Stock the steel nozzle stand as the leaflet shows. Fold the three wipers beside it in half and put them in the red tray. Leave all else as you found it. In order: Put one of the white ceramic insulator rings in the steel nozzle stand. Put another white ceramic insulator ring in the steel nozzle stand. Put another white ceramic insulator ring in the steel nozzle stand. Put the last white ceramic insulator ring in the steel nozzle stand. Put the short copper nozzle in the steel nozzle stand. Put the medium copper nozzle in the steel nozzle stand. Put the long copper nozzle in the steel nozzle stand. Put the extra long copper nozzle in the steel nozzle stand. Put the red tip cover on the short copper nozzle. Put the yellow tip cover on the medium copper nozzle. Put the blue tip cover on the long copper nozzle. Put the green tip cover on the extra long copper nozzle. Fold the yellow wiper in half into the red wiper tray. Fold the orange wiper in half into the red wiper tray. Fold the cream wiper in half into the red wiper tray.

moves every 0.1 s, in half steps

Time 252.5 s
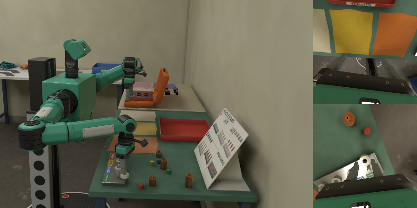C515 R471663569500600500473500404032e386610529 L462620729499600500491500400110e463583820

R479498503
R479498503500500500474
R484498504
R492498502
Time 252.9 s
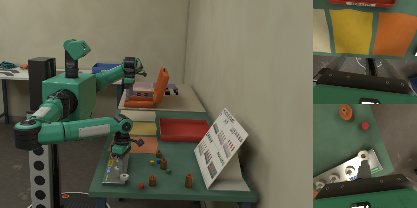C515 R468663569500600500473500404000e383609529 L462620729499600500491500400110e463583820

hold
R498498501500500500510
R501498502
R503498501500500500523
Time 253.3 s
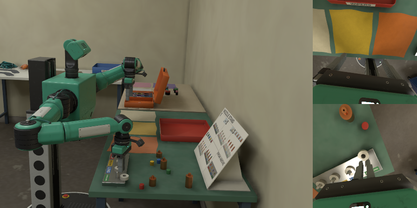C515 R468663569500600500473500404020e383609529 L462620729499600500491500400110e463583820

R507500501
R509502500500500500515
R510502501
R510500501500500500510
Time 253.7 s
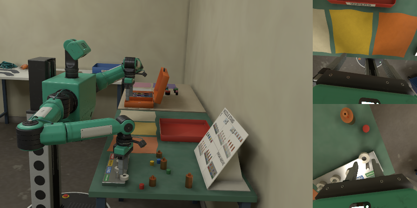C515 R470664569500600500473500404050e385610529 L462620729499600500491500400110e463583820

R510500501
R509500500
hold
hold
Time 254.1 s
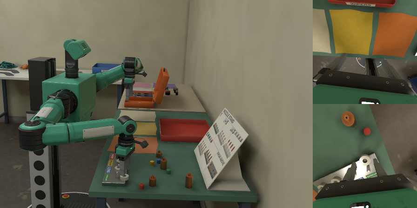C515 R472664569500600500473500404051e387610529 L462620729499600500491500400110e463583820

R498498501
R498506501
R499516503500500500497
R499524503
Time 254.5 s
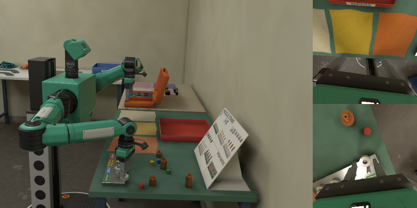C515 R472667569500600500473500404048e387610529 L462620729499600500491500400110e463583820

R498526501
R498524501
R497518502
R497510502
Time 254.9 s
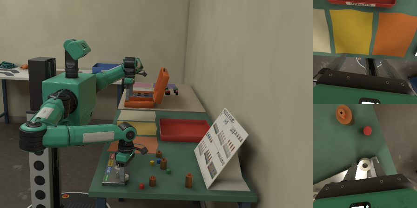C515 R472672569500600500473500404048e387611529 L462620729499600500491500400110e463583820

hold
hold
R498498501500500500460
R498498501500500500460
R498498501500500500460
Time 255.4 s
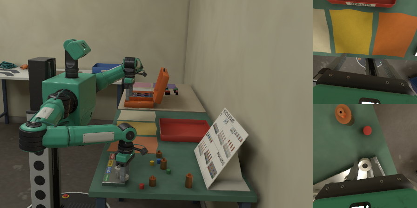C515 R472672569500600500473500404036e387611529 L462620729499600500491500400110e463583820

R498498501499500498490
R498498501499500498490
R498498501500500500490
hold
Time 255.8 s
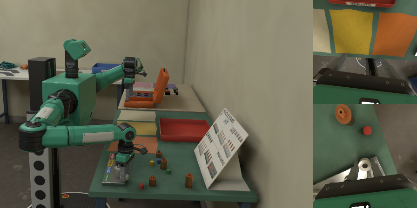C515 R472672569500600500473500404036e387611529 L462620729499600500491500400110e463583820

hold
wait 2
R499492503
R498488501
R498482501
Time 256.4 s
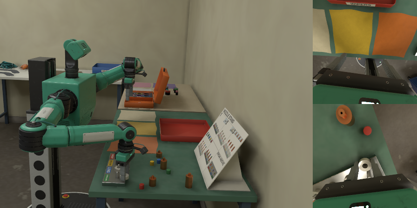C515 R472671569500600500473500404036e387611529 L462620729499600500491500400110e463583820

R497480502
R497476502
R497476502
R497476502
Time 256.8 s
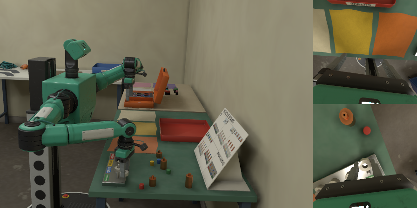C515 R472667569500600500473500404036e386610529 L462620729499600500491500400110e463583820

R494476501
R489482501
R483490503
R483496503
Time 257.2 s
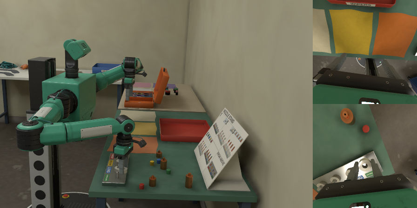C515 R470664569500600500473500404036e384610529 L462620729499600500491500400110e463583820

R486498503
hold
R497498502
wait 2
R492498502
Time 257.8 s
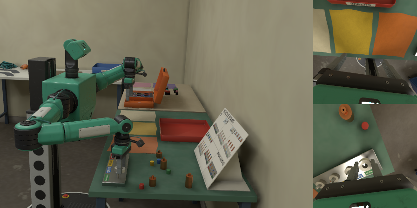C515 R468664569500600500473500404036e383610529 L462620729499600500491500400110e463583820

R485498502
R482498501
R481500504
R486508503
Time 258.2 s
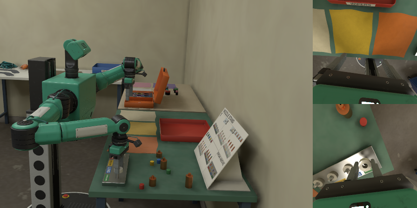C515 R465664569500600500473500404036e379609529 L462620729499600500491500400110e463583820

R492516502
R497520502
R498520501
R498520501
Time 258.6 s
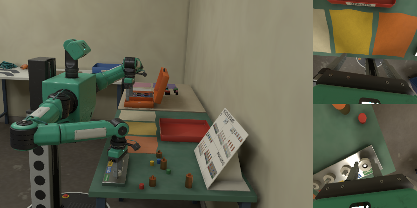C515 R464668569500600500473500404036e379610529 L462620729499600500491500400110e463583820

R498518501
R498514501
R499510503
R498504501
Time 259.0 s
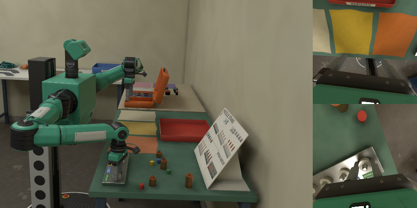C515 R464672569500600500473500404036e379610529 L462620729499600500491500400110e463583820

R498500501
hold
hold
R498498501500500500514
hold
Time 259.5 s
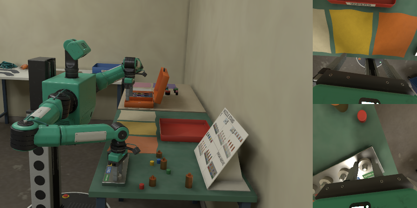C515 R464672569500600500473500404049e379610529 L462620729499600500491500400110e463583820

hold
hold
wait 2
R499484503
R499470503
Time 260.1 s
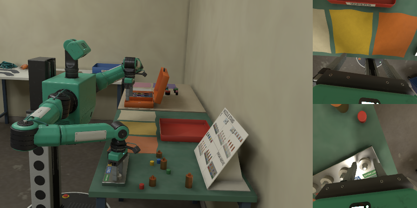C515 R464670569500600500473500404050e379610529 L462620729499600500491500400110e463583820

R500460504
R501456506
R504454511
R508456518
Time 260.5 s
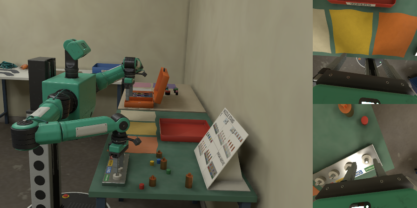C515 R465661571500600500473500404050e380609529 L462620729499600500491500400110e463583820

R515462531
R522472543
R525484553e561496503
R527494556e567498506
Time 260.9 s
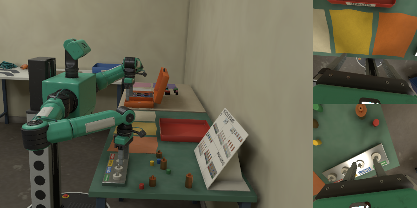C515 R470656581500600500473500404050e390609529 L462620729499600500491500400110e463582820

R529496560e568500508
R531498563e574502514
R532496565e576498517
R532498565500500500503
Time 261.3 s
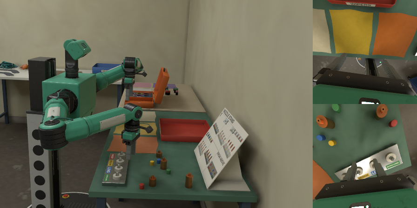C515 R477656594500600500473500404050e405609532 L462620729499600500491500400110e463583820

R532498565
R533500567
R535498567
R535498567
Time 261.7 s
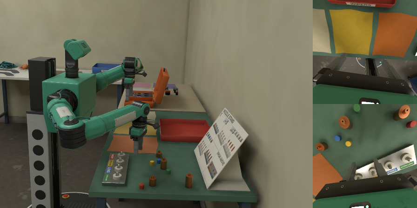C515 R485656609499600500473500404053e421610538 L462620729499600500491500400110e463583820

R535498563499500498500
R537500562e570494539
R539500558
R541500557
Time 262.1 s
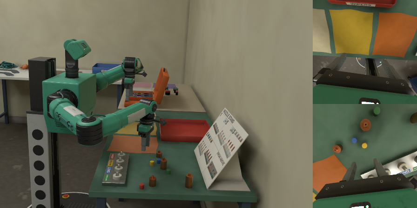C515 R494657622500600500473500404053e436609546 L462620729499600500491500400110e463583820

R543500552
R542502547
R539502545
R539502545
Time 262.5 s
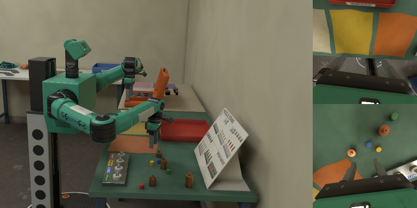C515 R503657633500600500473500404053e448610555 L462620729499600500491500400110e463583820

R536504540
R532506537
R527512531
R521520525
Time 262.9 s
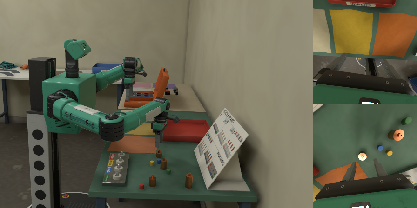C515 R510660641500600500473500404053e455611563 L462620729499600500491500400110e463583820

R513528516
R506528506
R501516502
hold
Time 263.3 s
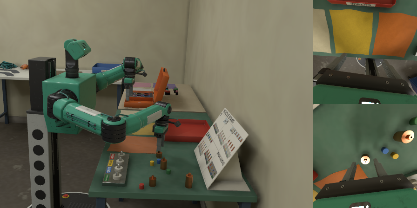C515 R511665642500600500473500404053e457613565 L462620729499600500491500400110e463583820

hold
R497498499
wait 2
R496500497
hold
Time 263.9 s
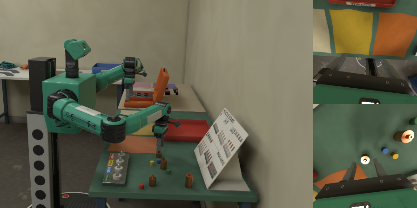C515 R511665642500600500473500404053e457613565 L462620729499600500491500400110e463583820

hold
hold
R498510501
R497522499500500500493
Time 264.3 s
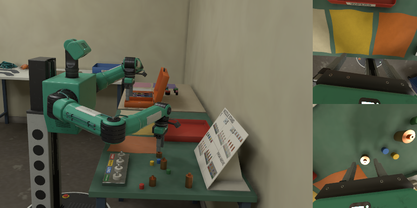C515 R511667642500600500473500404051e457614565 L462620729499600500491500400110e463583820

R497532499
R497536499500500500497
R497534499
R497528499
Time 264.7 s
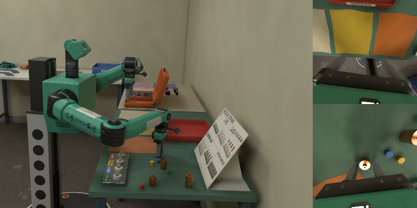C515 R511674642500600500473500404043e457617565 L462620729499600500491500400110e463583820

R498514501
hold
hold
R497498499500500500460
R499498498500500500460
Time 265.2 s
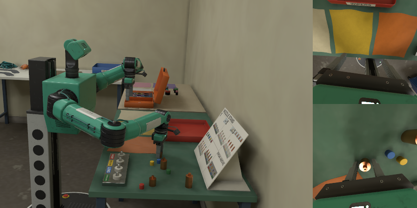C515 R511675642500600500473500404035e457618565 L462620729499600500491500400110e463583820

R499498498500500500465
hold
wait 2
R495488498
R489478497
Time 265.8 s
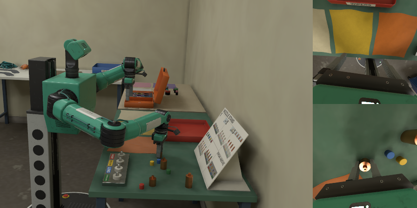C515 R511675642500600500473500404031e456618564 L462621729499600500491500400110e463583820

R478474494e491484489
R470480492e486488483
R461486487e481494478
R455494486e480496477
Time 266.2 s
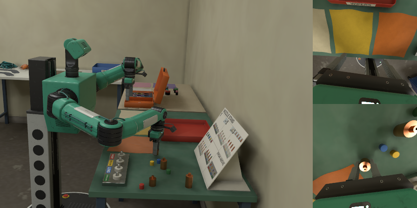C515 R505671640500600500473500404031e453616561 L462621729499600500491500400110e463582820

R452494483e477496476
R447494484
R445492483
R443494484
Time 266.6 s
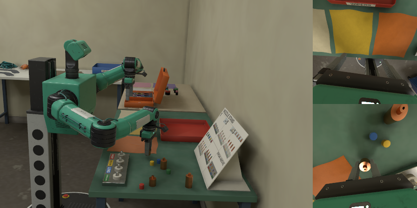C515 R494670636500600500473500404031e447615554 L462620729499600500491500400110e463583820

R445488483
R447482484
R447474484
R451470486
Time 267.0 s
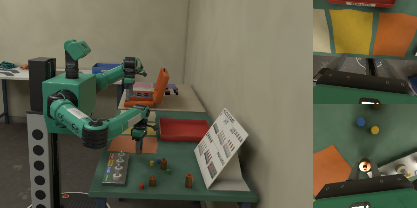C515 R483667632500600500473500404031e440614549 L462620729499600500491500400110e463583820

R451472486
R451476486
R452484488
R455490489
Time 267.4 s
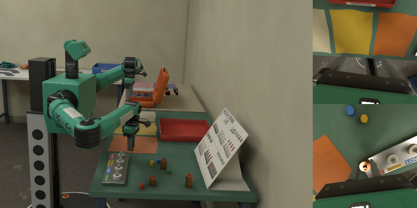C515 R473662629500600500473500404031e433612544 L462620729499600500491500400110e463583820

R458494487
R462498489
R466498492
R471498493e484492493
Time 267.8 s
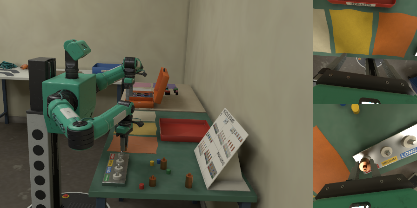C515 R464662627500600500473500404031e428612541 L462620729499600500491500400110e463583820

R482498496
hold
hold
hold
hold
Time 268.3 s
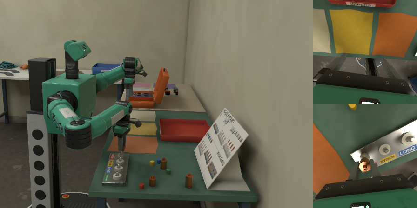C515 R462662626500600500473500404031e426611540 L462620729499600500491500400110e462583820

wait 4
R499502503
R499506503
R498510501
R498514501
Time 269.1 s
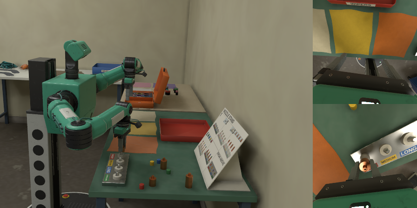C515 R463663626500600500473500404031e426612540 L462620729499600500491500400110e462583820

R498514501
R498514501
R498512501
R498508501
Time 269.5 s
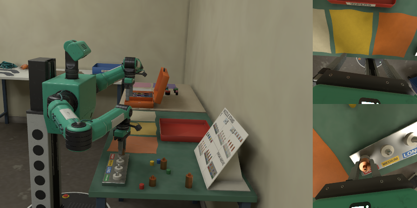C515 R463667627500600500473500404031e426613540 L462620729499600500491500400110e462583820

hold
hold
R497502499
R499506498
R499510498
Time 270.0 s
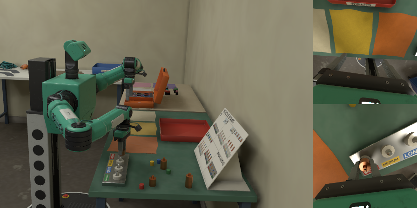C515 R463667627500600500473500404031e426614540 L461620729499600500491500400110e462583820

R499514498
R499518498
R499522498
R499524498
R497524499
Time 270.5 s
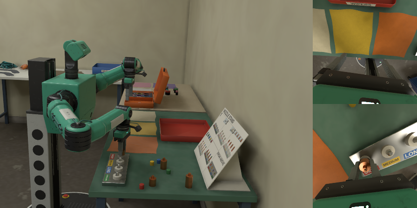C515 R463668627500600500472500404030e426614540 L461621729500600500491500400110e463583820

R497524499
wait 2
R497520499
R497516499
R497512499
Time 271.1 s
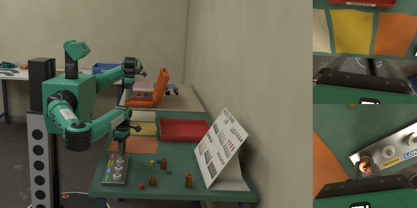C515 R463668627500600500473500404031e426614540 L461621729499600500491500400110e463584820

R497508499
R497502499
R497498499
R497494499
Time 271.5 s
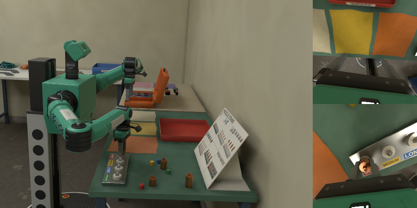C515 R463668627500600500473500404031e426614540 L462620729499600500491500400110e462584820

R498492501
hold
hold
hold
R497502499
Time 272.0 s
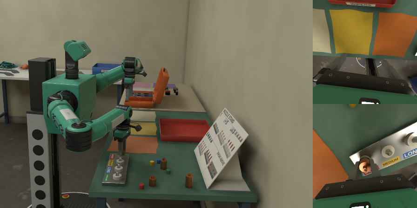C515 R463667627500600500473500404031e426614540 L462620729499600500491500400110e462583820

R497504499500500500515
R498502501
hold
hold
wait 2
